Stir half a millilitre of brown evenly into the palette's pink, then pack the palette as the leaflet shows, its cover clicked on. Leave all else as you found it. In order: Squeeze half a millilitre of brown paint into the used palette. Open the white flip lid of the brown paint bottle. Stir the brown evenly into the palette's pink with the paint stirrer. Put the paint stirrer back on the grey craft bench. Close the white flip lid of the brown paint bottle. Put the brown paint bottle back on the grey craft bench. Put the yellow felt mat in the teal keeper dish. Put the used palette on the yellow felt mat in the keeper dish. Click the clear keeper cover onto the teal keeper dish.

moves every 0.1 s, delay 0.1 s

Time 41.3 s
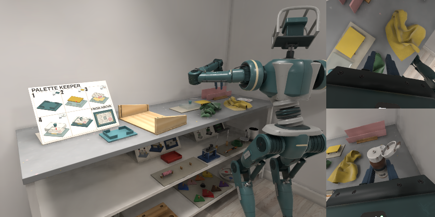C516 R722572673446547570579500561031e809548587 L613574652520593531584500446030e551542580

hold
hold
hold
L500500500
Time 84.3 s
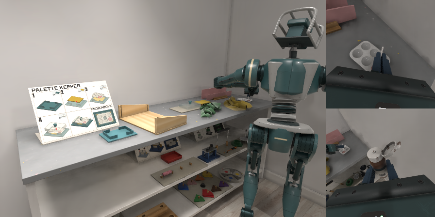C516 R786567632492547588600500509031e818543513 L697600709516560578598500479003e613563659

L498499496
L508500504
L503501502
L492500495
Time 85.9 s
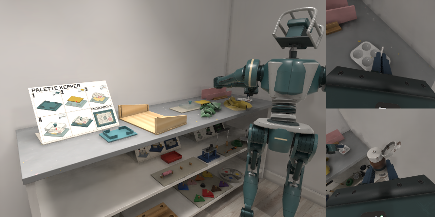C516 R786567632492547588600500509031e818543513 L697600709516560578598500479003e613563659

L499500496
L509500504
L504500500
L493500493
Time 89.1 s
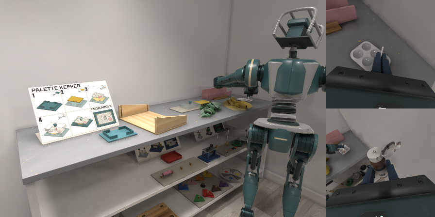C516 R786567632492547588600500509031e818543513 L697600709516560578598500480003e613563659

L497499498
L508500505
L504501500
L494500492
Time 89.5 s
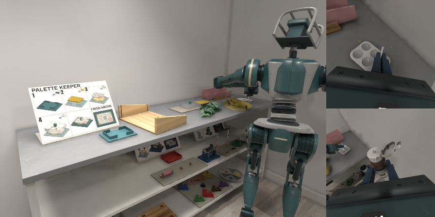C516 R786567632492547588600500509031e818543513 L697600709516560578598500479003e613563659

L498499496
L508500504
L504501500
L494500493
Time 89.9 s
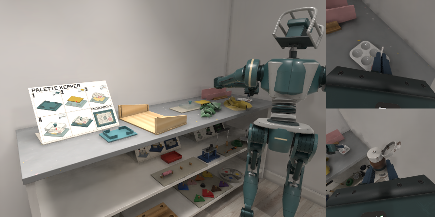C516 R786567632492547588600500509031e818543513 L698600708516560578598500479003e613563659

L498499498
L507500506
L502501502e502497502
L491500495
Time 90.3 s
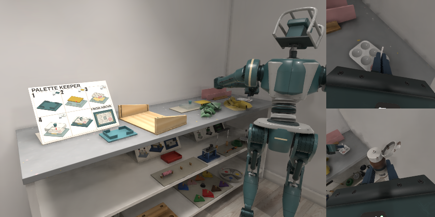C516 R786567632492547588600500509031e818543513 L698600708516560578598500479003e614564659

L493498500
L502498508
L505498508
L502499503
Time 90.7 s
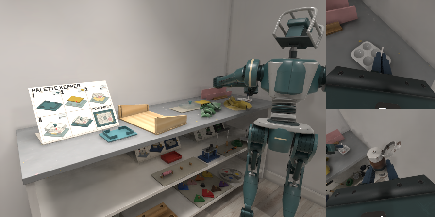C516 R785567632492547588600500509031e818543513 L696600709516560578598500480003e612562659

hold
hold
hold
hold
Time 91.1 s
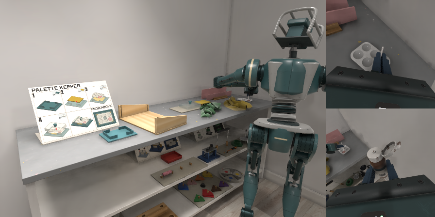C516 R785567632492547588600500509031e818543513 L696600709516560578598500479003e613562659

hold
hold
L496501496
L493502492
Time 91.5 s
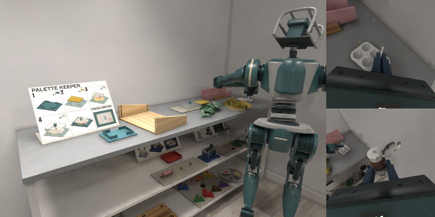C516 R785567632492547588600500509031e818543513 L696600709516560578598500479003e613562659

L498502493
L505502497
L506502505
L503502511
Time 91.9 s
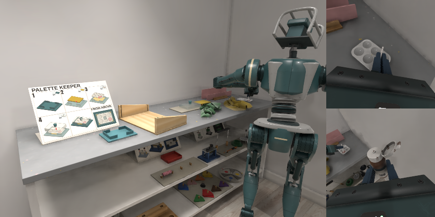C516 R785567631492547588600500509031e818543513 L696601707516560578598500479003e612563658

L497499510
L493497506
L494498499
L498501494
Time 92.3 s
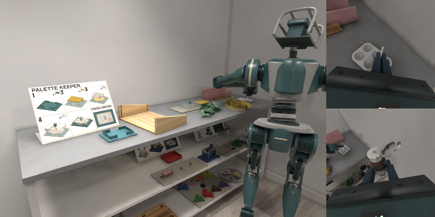C516 R785567631492547588600500509031e818543513 L695600711516560578598500479003e612562658

L505502493
L510502496
L510500502
L507498507
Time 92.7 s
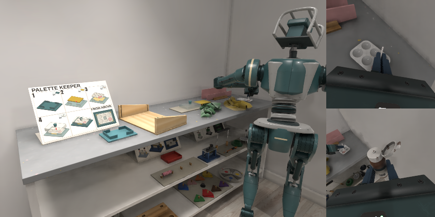C516 R785567631492547588600500509031e818543513 L697601709516560578598500479003e613563659

L499499506
L493501501
L492501494
L496500490e495497499
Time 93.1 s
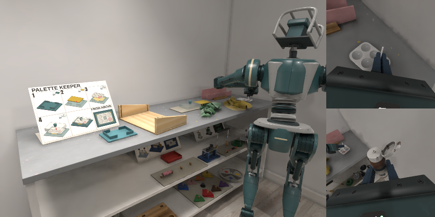C516 R785567632492547588600500510031e818543513 L696601710516560578598500479003e613563659

L502499490
L506498494
L505500502
L502502508
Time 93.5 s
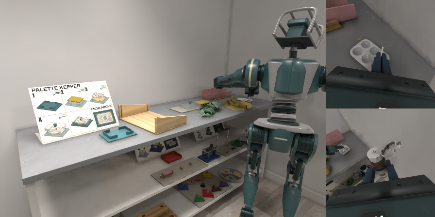C516 R785567631492547588600500509031e818543513 L697600707516560578598500479003e613563659

L495502508
L490500504
L490498498
L494498494
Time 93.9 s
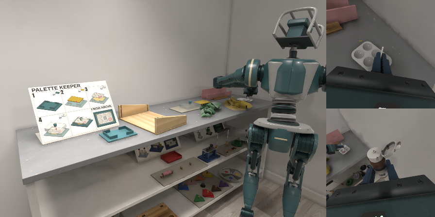C516 R785567632492547588600500510031e818543513 L695601709516560578598500479003e612563658

L502500495
L508502499
L509502505
L505500511
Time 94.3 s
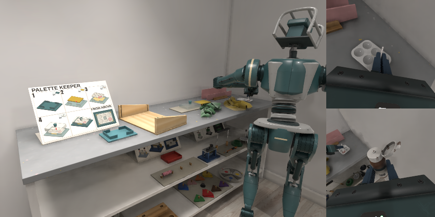C516 R785567631492547588600500509031e818543513 L696601708516560578598500479003e612563658

L499498510
L494498505
L494500497
L499502491
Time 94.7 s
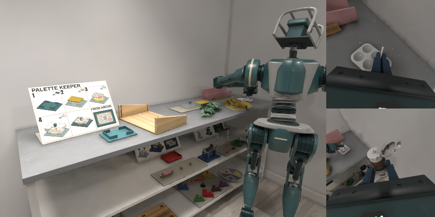C516 R785567632492547588600500509031e818543513 L695600711516560578598500479003e612563659

L505501491
L510500494
L509499500e509498505
L504499506e505498503
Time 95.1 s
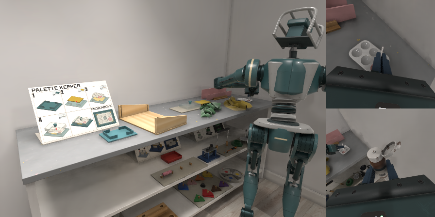C516 R785567631492547588600500509031e818543513 L698601708517560578598500479003e614564659

L497500506e498498500
L491503501
L491500495
L494498490
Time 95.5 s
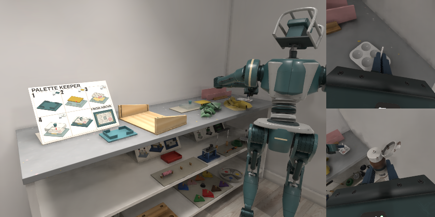C516 R785567632492547588600500510031e818543513 L696601709516560578598500479003e613563659

L500498492
L505499497
L505501504
L502502509
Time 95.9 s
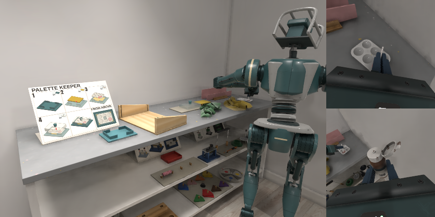C516 R785567631492547588600500509031e818543513 L697600707516560578598500479003e612563659

L496501509
L491498506
L492498500
L497500495
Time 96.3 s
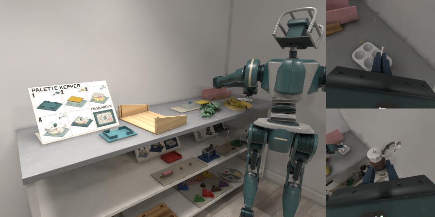C516 R785567632492547588600500510031e818543513 L694600710516560578598500480003e611562658

L504502494
L510502498
L510500504
L506498509
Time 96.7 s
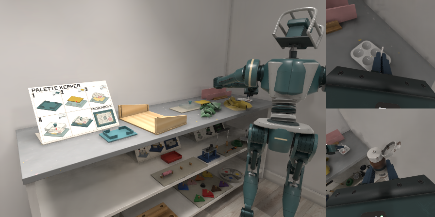C516 R785567631492547588600500509031e818543513 L697601709516560578598500479003e612563659

L499498507
L494500503
L494501495
L498502490
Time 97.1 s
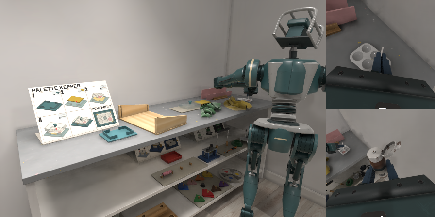C516 R785567631492547588600500509031e818543513 L696600711516560578598500479003e613563659

L504500490
L508499493e509499504
L507499500e507498504
L502500506
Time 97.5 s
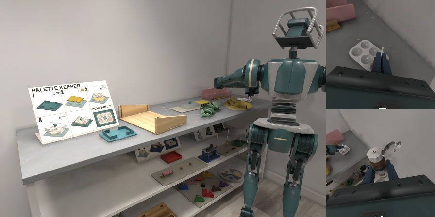C516 R785567631492547588600500509031e818543513 L698600707516560578598500479003e614563659

L495502506
L489501503
L489499497
L494498493
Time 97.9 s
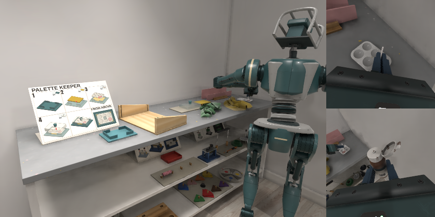C516 R785567632492547588600500510031e818543513 L695601709516560578598500479003e612563659

L501499494
L507501498
L507502505
L503501511
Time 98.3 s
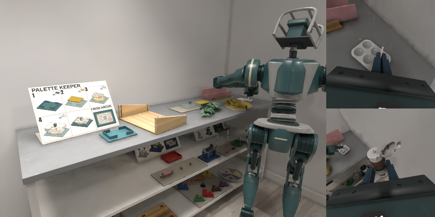C516 R785567631492547588600500509031e818543513 L696601707516560578598500479003e612563659

L497499510
L493497506
L494499499
L498501494
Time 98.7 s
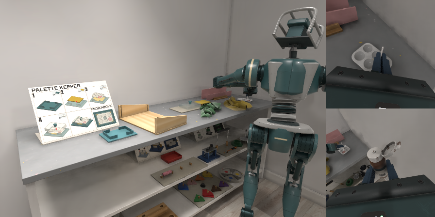C516 R785567631492547588600500509031e818543513 L695600711516560578598500479003e612562659

L503500497
L507498502
hold
L502499501
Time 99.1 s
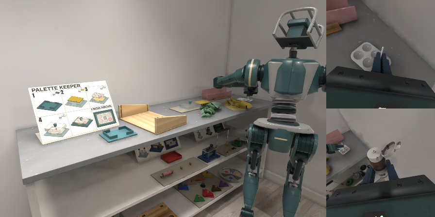C516 R785567631492547588600500509031e818543513 L696600710516560578598500479003e612563659

hold
hold
hold
hold
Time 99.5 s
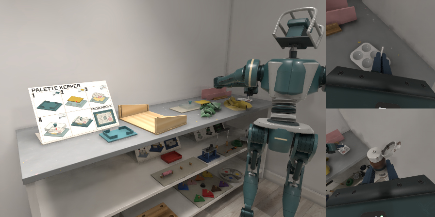C516 R785567631492547588600500509031e818543513 L697600710516560578598500479003e613563659

hold
L500494500
L498486500
L493474501499500501500
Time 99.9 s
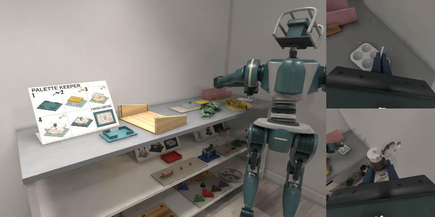C516 R785567632492547588600500509031e818543513 L697598710516560578598500479003e613563659

L486467502498502503500
L474466504496505507500e477473496
L463471505494508511500e468469490
L454479506492512515500
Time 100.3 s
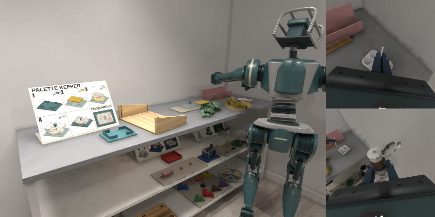C516 R785567632492547588600500510031e818543513 L688585711516564575596506474003e607555659

L447486507490515517500
L445489507489516517500
L444490507488518517500
L444491506488519517500
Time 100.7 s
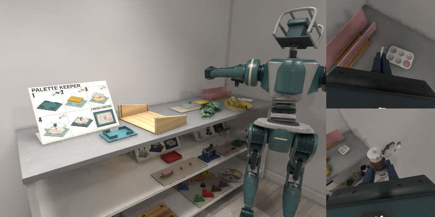C516 R785567631492547588600500510031e818543513 L665579714513578561584523452003e592543650

L445493506488519516500
L444495505488520515500
L443496505487521514500
L441498505487522513500
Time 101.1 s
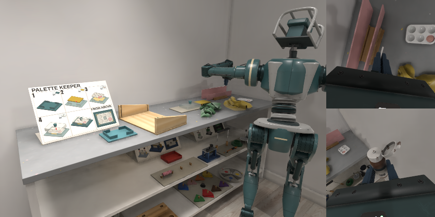C516 R785567631492547588600500509031e818543513 L641576716509590542560528425003e584538642

L442499505487522511500
L442501504487522510500
L442501504487522509500
L443501505488521508500
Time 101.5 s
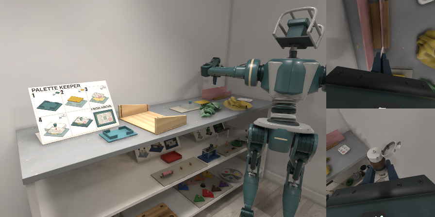C516 R785567631492547588600500509031e818543513 L616575718506598520529518406003e582537640

L443501505489519506500
L444503506492514505500
L446507507495509504500
L453517507497505502500
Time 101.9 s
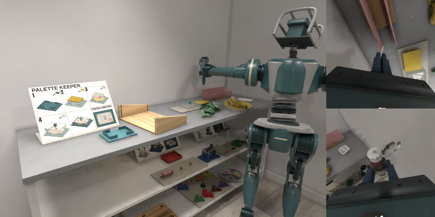C516 R785567631492547588600500509031e818543513 L592576720502600505504505400003e586538644

L461528507
L474540506
L485549505501500502500e502508503
L494551504e502508502
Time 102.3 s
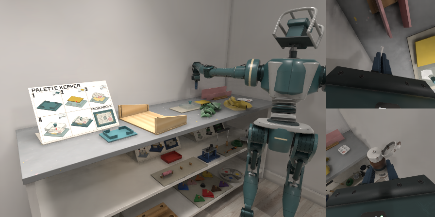C516 R785567631492547588600500509031e818543513 L577590723502600503501503400003e589540647

L497548503
L499538502
L500527501
L500516501
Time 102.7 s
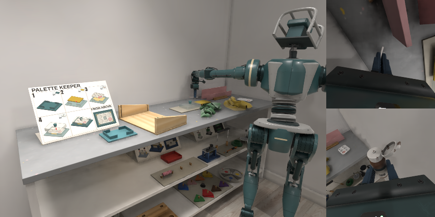C516 R785567632492547588600500509031e818543513 L576608724501600503501503400003e591544649

L501509501
L501504500
L500502500
hold
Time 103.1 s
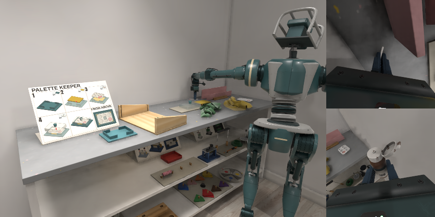C516 R785567631492547588600500509031e818543513 L576612724501600504501504400003e592546649

hold
L500500500500500500517
hold
hold
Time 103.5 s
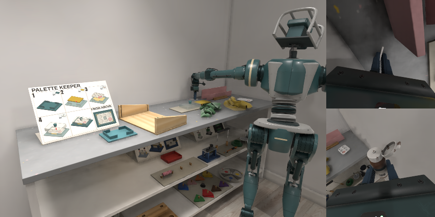C516 R785567631492547588600500509031e818543513 L576612724501600504501504400011e592546650

hold
hold
hold
hold
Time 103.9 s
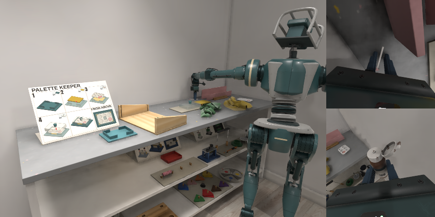C516 R785567631492547588600500509031e818543513 L577612724501600504501504400020e592546650

hold
L499501499
hold
hold
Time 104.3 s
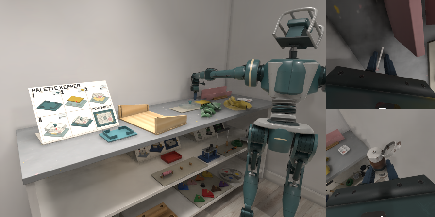C516 R785567631492547588600500509031e818543513 L576612724501600504501504400020e592546649

L499495499
L499486499
L501472499
L502460498
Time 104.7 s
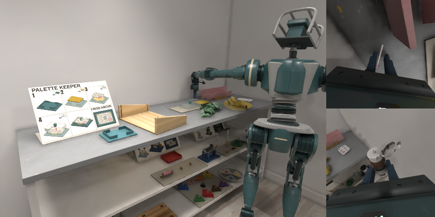C516 R785567632492547588600500509031e818543513 L576608724501600504501504400020e591545649

L502450497
L505447496
L514452495
L525460494
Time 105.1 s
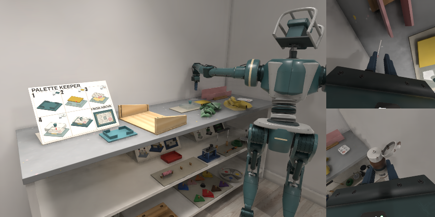C516 R785567631492547588600500509031e818543513 L578586722501600504501504400020e588540646

L538472493500500499500
L549483492500499498500
L554493492500498496500
L558498491500497494500
